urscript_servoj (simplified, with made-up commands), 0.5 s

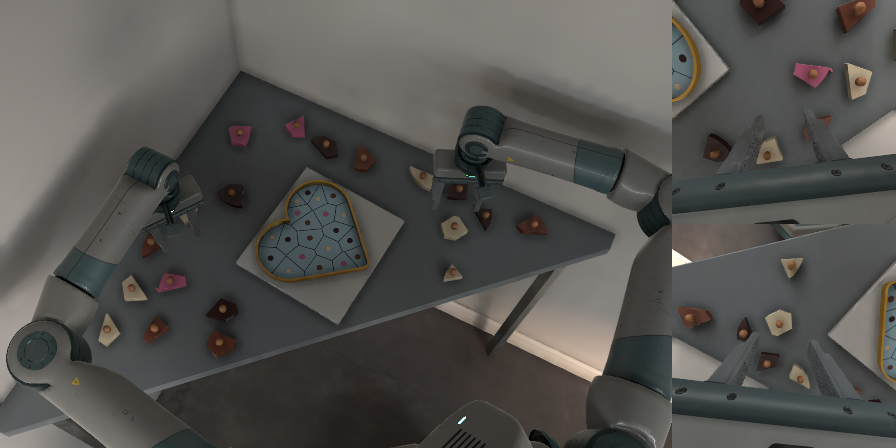R joints 99 36 -94 97 -83 90 -107, 628 -188 98, 0 0 -100, 21 98 0, 73. L joints 89 50 -85 88 89 -94 58, 661 369 61, 0 0 -100, -34 94 0, 58. Torso joints 601. Base. Camera 7 197 1374, 43 -10 -90, -17 -98 2
right: servoj([1.7290, 0.6346, -1.6375, 1.6998, -1.4443, 1.5781, -1.8696])
right: rq_move(109)
left: servoj([1.5583, 0.8751, -1.4796, 1.5292, 1.5586, -1.6466, 1.0038])
left: rq_move(139)
set_torso([0.601])
set_base([0.000, 0.000, 0.0000])

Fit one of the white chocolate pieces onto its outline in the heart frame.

right: servoj([1.7313, 0.5793, -1.6593, 1.5841, -1.4368, 1.5669, -1.8596])
left: servoj([1.5521, 0.9975, -1.4799, 1.7016, 1.5682, -1.6416, 1.0626])
left: rq_move(206)
set_torso([0.603])
set_base([0.000, 0.000, -0.0001])
